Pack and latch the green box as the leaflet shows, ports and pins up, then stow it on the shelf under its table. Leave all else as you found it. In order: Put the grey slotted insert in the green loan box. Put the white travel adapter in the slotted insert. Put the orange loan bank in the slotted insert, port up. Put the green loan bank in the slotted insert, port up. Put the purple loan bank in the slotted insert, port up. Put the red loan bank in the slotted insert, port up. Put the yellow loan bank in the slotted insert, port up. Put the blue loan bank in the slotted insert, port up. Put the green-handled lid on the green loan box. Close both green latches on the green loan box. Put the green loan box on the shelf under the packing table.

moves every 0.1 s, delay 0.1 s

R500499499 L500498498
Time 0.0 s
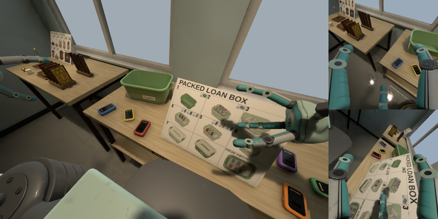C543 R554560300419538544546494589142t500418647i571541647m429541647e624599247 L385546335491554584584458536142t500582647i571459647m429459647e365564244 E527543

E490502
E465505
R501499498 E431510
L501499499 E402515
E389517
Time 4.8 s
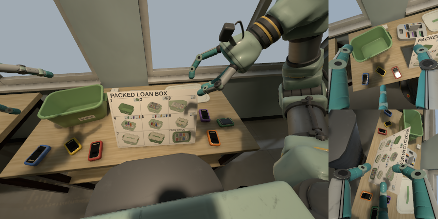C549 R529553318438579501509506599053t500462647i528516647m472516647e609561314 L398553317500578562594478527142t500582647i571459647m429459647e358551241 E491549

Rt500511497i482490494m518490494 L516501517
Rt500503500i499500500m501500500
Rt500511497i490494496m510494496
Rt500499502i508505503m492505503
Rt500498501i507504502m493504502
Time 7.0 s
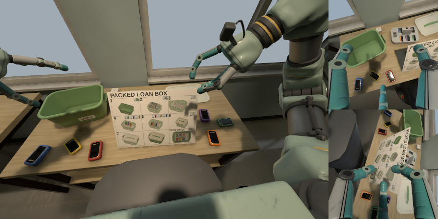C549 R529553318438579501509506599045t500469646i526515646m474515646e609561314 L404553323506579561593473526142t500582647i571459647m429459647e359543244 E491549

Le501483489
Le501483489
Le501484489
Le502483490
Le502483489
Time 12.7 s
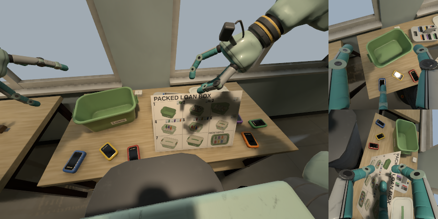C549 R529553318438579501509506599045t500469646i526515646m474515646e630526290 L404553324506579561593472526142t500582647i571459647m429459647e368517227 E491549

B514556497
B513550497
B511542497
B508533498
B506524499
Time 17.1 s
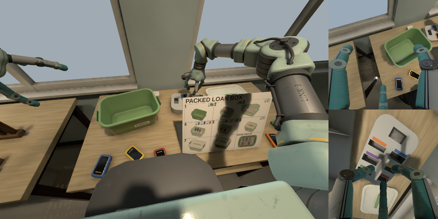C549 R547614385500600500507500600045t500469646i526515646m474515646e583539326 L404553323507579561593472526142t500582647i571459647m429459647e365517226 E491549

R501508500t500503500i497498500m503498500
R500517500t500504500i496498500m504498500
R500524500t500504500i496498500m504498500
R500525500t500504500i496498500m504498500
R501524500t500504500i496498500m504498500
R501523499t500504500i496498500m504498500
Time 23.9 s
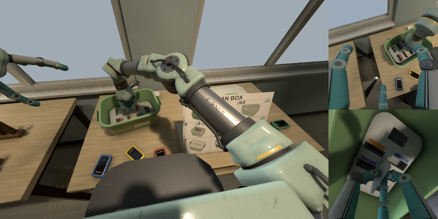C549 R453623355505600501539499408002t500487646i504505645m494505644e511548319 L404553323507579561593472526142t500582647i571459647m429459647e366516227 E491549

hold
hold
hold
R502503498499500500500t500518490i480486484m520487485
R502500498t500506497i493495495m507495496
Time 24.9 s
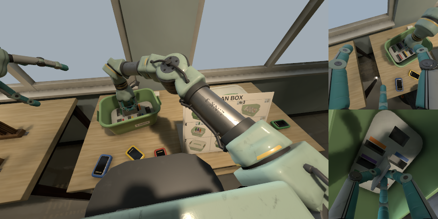C549 R453621355505600501539499408008t500484646i506507646m491507645e511547319 L404553323507579561592472526142t500582647i571459647m429459647e366516227 E491549

R502432498i518508500m485507501
R502447498i513506501
Rm494503501
hold
R502495498
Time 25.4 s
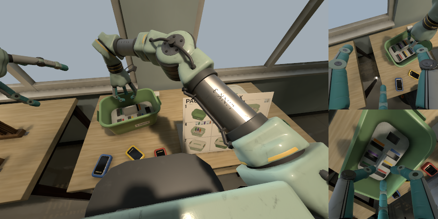C549 R453601355505600501539499408038t500472646i523514646m478513646e511534318 L404553323507579561593472526142t500582647i571459647m429459647e366516227 E491549

hold
Ri501500500
hold
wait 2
R503499498
hold
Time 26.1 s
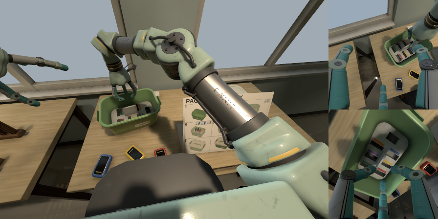C549 R453599355505600501539499408040t500472646i524514646m476514647e511533317 L404553323507579561593472526142t500582647i571459647m429459647e366516227 E491549

hold
hold
hold
B499500503
B496499514
B492497528
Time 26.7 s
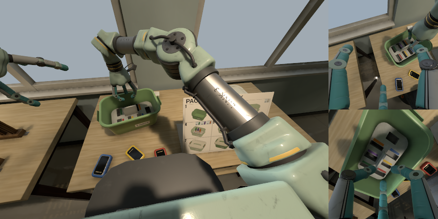C549 R454599355505600501539499408040t500472646i524514646m476514647e511533317 L404553323507579561593472526142t500582647i571459647m429459647e366516227 E491549

B488495542
B484494554
B482493565
B480492571
B479491574
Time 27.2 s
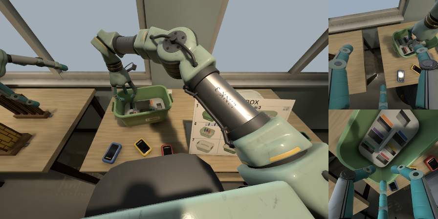C549 R454599354505600501539499408040t500472646i524514646m476514647e512533317 L404553323507579561592472526142t500582647i571459647m429459647e366517226 E491549

R503500500 B479491574
B480492571
B482493565
B485494555
B488495543
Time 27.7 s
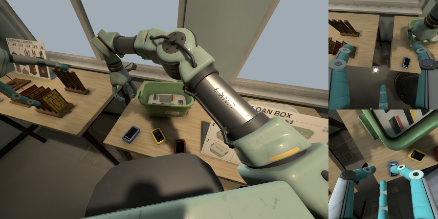C549 R454599355505600501539499408040t500472646i524514646m476514647e510533317 L404553323507579561593472526142t500582647i571459647m429459647e366516223 E491549

B492497529
B496499514
B499499509
B499497516
B499494531
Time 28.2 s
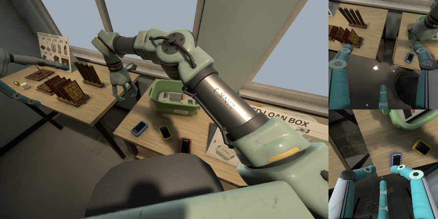C549 R454599356505600501539499408040t500472646i524514646m476514647e511534318 L404553324507579561593472526142t500582647i571459647m429459647e366516228 E491549

B498492545
B497490557
B496488566
B496487573
B497487576
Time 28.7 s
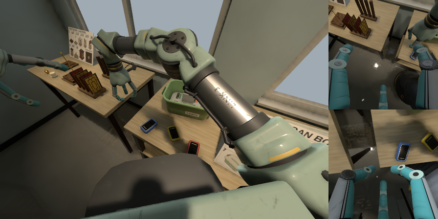C549 R454599355505600501539499408040t500472646i524514646m476514647e512533318 L404553323507579561592472526142t500582647i571459647m429459647e366517227 E491549

B497487575
B497487571
B497488565
B497490556
B498492543
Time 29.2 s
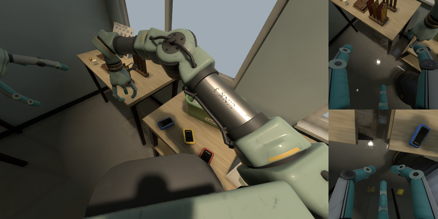C549 R454599355505600501539499408040t500472646i524514646m476514647e511533318 L404553323507579561592472526142t500582647i571459647m429459647e366516227 E491549

B498495529
B499498515
hold
hold
hold
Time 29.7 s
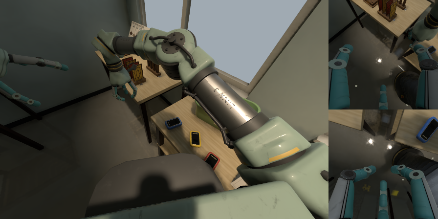C549 R454599355505600501539499408040t500472646i524514646m476514647e511533318 L404553324507579561592472526142t500582647i571459647m429459647e365517227 E491549

hold
hold
hold
hold
hold
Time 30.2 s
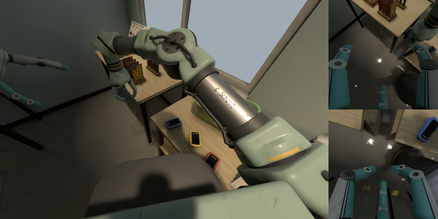C549 R454599355505600501539499408040t500472646i524514646m476514647e511533318 L404553323506579561593472526142t500582647i571459647m429459647e366516227 E491549

R523499499501502500500t500493500i506503500m494503500
R545500498502504499500t500485500i513507500m487508500
R568499499503507499500t500482500i516509500m483510500
R579499498504508499500i512507500
R585500498504509499500m493504500
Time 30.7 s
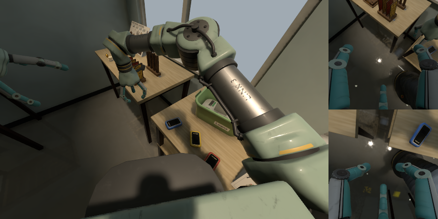C549 R467600355506600503535501406071t500456646i537522646m463522647e523529322 L404553323507579561592472526142t500582647i571459647m429459647e366516227 E491549

R586500497504509499500
R587501497504508499500
R587501497504508499500
R587501497504509499500
R587501497504509499500
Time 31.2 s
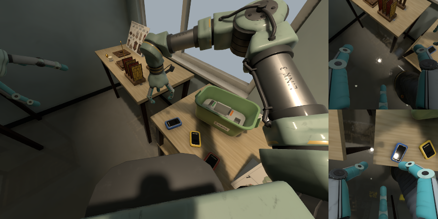C549 R500600356507599508524506403079t500453646i541524646m459524647e555522326 L404553323507579561592472526142t500582647i571459647m429459647e365517227 E491549

R588501498504509499500
R587501498504509499500
R587501498504509499500
R587501498505509499500
R587501498505508499500
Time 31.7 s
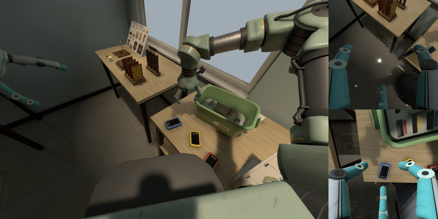C549 R533601356510599513512512401079t500453646i541524646m459524647e585520320 L404553323507579561593472526142t500582647i571459647m429459647e365517227 E491549

R587501497505508499500e567514465
R587501498504508499500e567524463
R587501498504509499500e564528460
R587501498505509499500e560532457
R587501498505509499500e554532455
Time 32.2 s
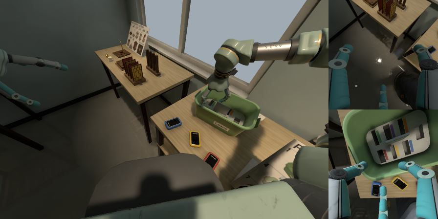C549 R567602356512598518501518402079t500453646i541524646m459524647e612526306 L403553323507579561593472526142t500582647i571459647m429459647e365517227 E491549

R587501498505509500500e548530453
R587501498505509500500e542533454
R587501498505509500500e536531455
R586502498505509499500e531529456
R587501498505509499500e525524459
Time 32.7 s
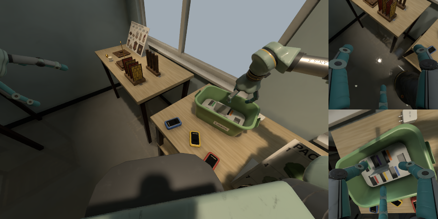C549 R600602356514596523489524404079t500453646i541524646m459524647e632538287 L403553323507579561593472526142t500582647i571459647m429459647e364517227 E491549

R586501498505509500500e520521463
R586502498505508500500e517522466
R586504498505509501500
R584511498503509502500
R581521498500510505500
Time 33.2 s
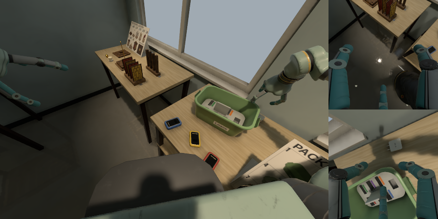C549 R634604357515595527478530407079t500453646i541524646m459524647e640548273 L403553324506579561593472526142t500582647i571459647m429459647e364517227 E491549

R565538498496510509500
R544554499491510512500
R524563500490508512500
R510564501491506510500
R504551500
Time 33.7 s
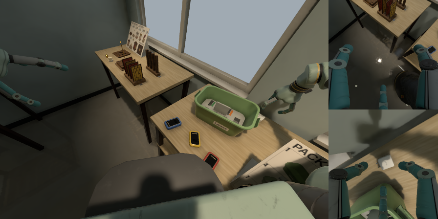C549 R654622357505598517463518409079t500452646i541524646m459524647e639551277 L403553324506579561593472526142t500582647i571459647m429459647e364517227 E491549

R501531499498502503500
hold
R499503498
hold
hold
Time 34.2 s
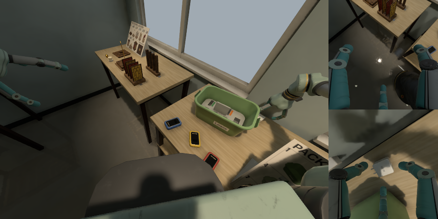C549 R655633356502599514460514409079t500452646i541524646m459524647e636554283 L403553323506579561593472526142t500582647i571459647m429459647e364517227 E491549

hold
hold
R499498499
R497497499
R497497500
hold
